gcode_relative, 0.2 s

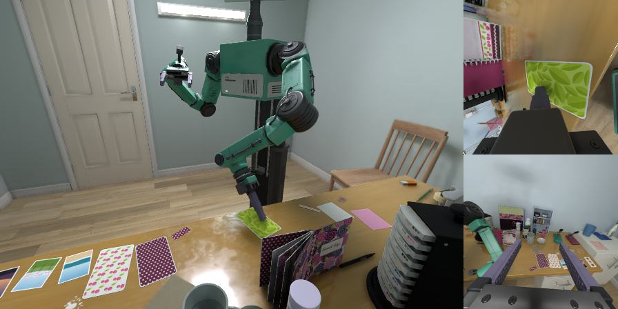R 380 -71 439, 58 78 -25, 81 -58 7, 80. L 296 266 17, 12 69 -71, -10 -70 -70, 0. Camera 788 608 482, -66 -66 -37, -71 71 0

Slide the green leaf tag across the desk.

T1 G91 G1 X0.1 Y0.1 Z0.0
T2 G91 G1 X-12.6 Y-12.2 Z0.0
